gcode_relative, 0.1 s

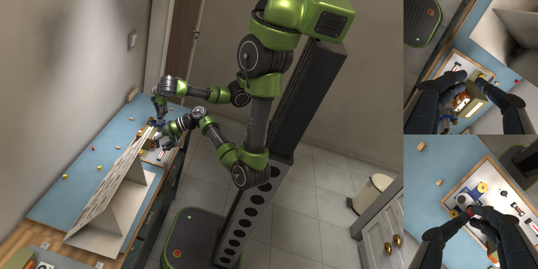R 455 -136 135, -7 -16 -99, -79 62 -5, 0, tips 0 -8 146, 12 9 146, -12 4 145. L 360 98 143, 34 0 -94, 80 53 29, 13, tips 0 15 146, 12 -15 147, -12 -14 147. Base. Camera 132 1035 1021, 6 -78 -62, -95 -24 21

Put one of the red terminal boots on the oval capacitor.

T1 G91 G1 X1.2 Y0.3 Z0.1 A0.0 B0.0 C0.0 S0.4
T2 G91 G1 X0.0 Y0.0 Z0.0 A0.0 B0.0 C0.0 S13.1
